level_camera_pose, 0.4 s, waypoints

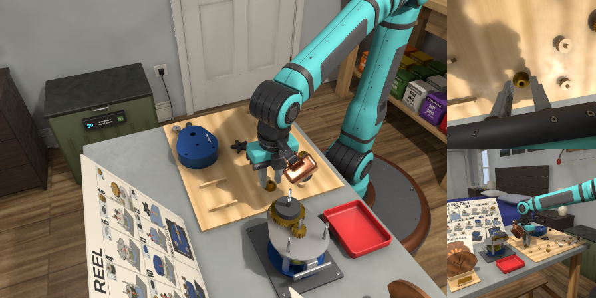R 90 627 584, 0 100 0, 94 0 34, 30. Camera 1510, -3 66 75, 100 4 0
R522657396500600500594500534030

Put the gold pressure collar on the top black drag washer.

R522659396500600500594500534030
